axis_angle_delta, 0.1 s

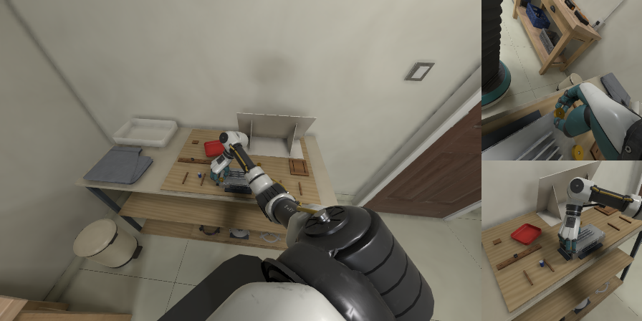R 501 -292 77, 0 0 -100, 17 98 0, 15, tips 14 32 124, 24 62 125, 6 62 125, -10 43 56, -22 42 51. Base. Head -39 45. Camera 58 -56 719, 54 -44 -72, -63 -78 0

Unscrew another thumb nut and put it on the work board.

position: 0.1 0.0 0.1; rotation: 0.03 -0.01 1.00 11.8; gripper: 0.0; thumb: 0.3 2.2 -0.8; index: -0.2 -1.0 -0.3; middle: 0.0 -1.1 -0.5; ring: 0.0 0.0 0.0; little: 0.1 -0.1 0.0
base: 0.0 0.0 0.0
